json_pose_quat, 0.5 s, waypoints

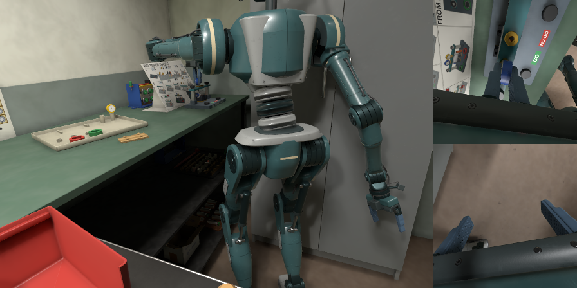R -156 -444 494, -27 -21 -94, -96 -5 29, 110. L 538 205 1043, 0 0 -100, -57 -82 0, 13. Base. Camera -870 368 1181, 93 -16 -34, -19 -98 -5
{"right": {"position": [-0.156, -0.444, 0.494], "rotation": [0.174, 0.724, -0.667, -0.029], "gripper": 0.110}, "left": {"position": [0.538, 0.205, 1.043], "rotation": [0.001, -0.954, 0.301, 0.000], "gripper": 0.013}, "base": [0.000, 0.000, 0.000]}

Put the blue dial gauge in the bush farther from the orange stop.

{"left": {"position": [0.538, 0.205, 1.041], "rotation": [0.002, -0.954, 0.301, -0.003], "gripper": 0.007}}
